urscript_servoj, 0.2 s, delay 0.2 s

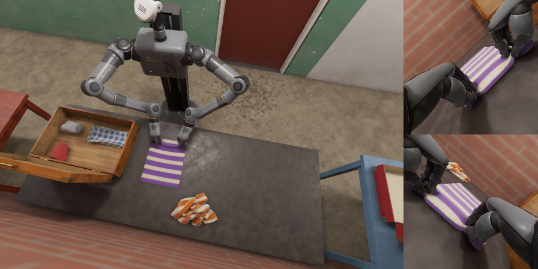R joints 83 42 -124 120 0 -71 132, 483 -9 790, 28 5 -96, 95 14 29, 0, tips 18 38 123, 24 55 126, 6 55 124, -13 49 122. L joints 62 73 -113 123 -27 -48 120, 486 140 789, 30 -9 -95, -91 27 -31, 0, tips 17 -38 124, 24 -53 125, 6 -55 125, -13 -48 121. Torso joints 618. Base. Camera 930 287 1999, -39 -1 -92, -9 100 3
servoj([1.4460, 0.7246, -2.1717, 2.0938, -0.0029, -1.2360, 2.3084]) # right
rq_move(254) # right
set_thumb([0.018, 0.038, 0.123]) # right
set_index([0.024, 0.055, 0.126]) # right
set_middle([0.006, 0.055, 0.124]) # right
set_ring([-0.013, 0.049, 0.122]) # right
servoj([1.0770, 1.2772, -1.9639, 2.1389, -0.4650, -0.8313, 2.0933]) # left
rq_move(255) # left
set_thumb([0.017, -0.038, 0.124]) # left
set_index([0.024, -0.053, 0.125]) # left
set_middle([0.006, -0.055, 0.125]) # left
set_ring([-0.013, -0.048, 0.121]) # left
set_torso([0.618])
set_base([0.000, 0.000, 0.0000])

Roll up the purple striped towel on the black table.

servoj([1.4672, 0.7489, -2.1675, 2.1723, 0.0548, -1.2388, 2.2940]) # right
rq_move(255) # right
set_thumb([0.023, 0.077, 0.102]) # right
set_index([0.022, 0.026, 0.112]) # right
set_middle([0.006, 0.042, 0.118]) # right
set_ring([-0.013, 0.047, 0.121]) # right
servoj([1.1004, 1.3249, -1.9916, 2.2210, -0.4002, -0.8323, 2.0424]) # left
set_thumb([0.023, -0.079, 0.100]) # left
set_index([0.022, -0.026, 0.111]) # left
set_middle([0.006, -0.039, 0.118]) # left
